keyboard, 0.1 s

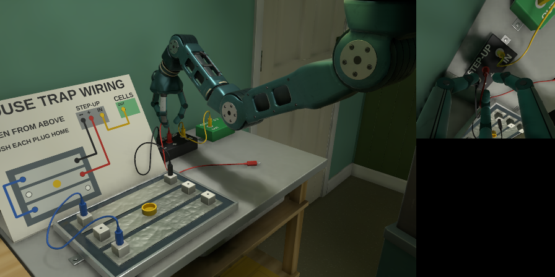R -124 398 1056, 0 100 0, 79 0 -61, 32, tips 0 -24 153, 21 12 153, -21 12 153. Camera 510, 0 40 92, 100 0 0

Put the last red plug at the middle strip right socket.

> r8 x2
